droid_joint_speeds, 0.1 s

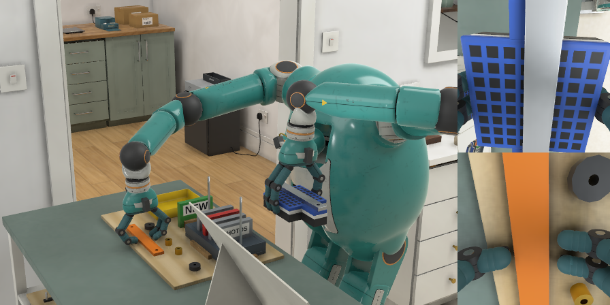R joints 88 28 -75 53 89 -85 -137, 572 -89 8, -7 0 -100, -100 1 7, 37, tips 0 -27 127, 12 27 131, -12 27 130. L joints 104 89 -78 125 107 -86 57, 369 269 202, 6 -1 -100, -100 2 -6, 95, tips 0 58 146, 12 -54 147, -12 -54 147. Torso joints 478. Base. Camera 1219 1401 797, -49 -81 -32, -86 52 0

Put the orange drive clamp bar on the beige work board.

[0.01, 0.01, 0.01, 0.01, 0.00, -0.02, 0.01, 0.64, 0.000, 0.000, 0.000, 0.000, 0.000, 0.000, 0.000, 0.000, 0.000, 0.00, 0.00, 0.00, 0.00, 0.00, 0.00, 0.00, 0.36, 0.000, 0.000, 0.000, 0.000, 0.000, 0.000, 0.000, 0.000, 0.000, 0.000, 0.000, 0.000, 0.00]
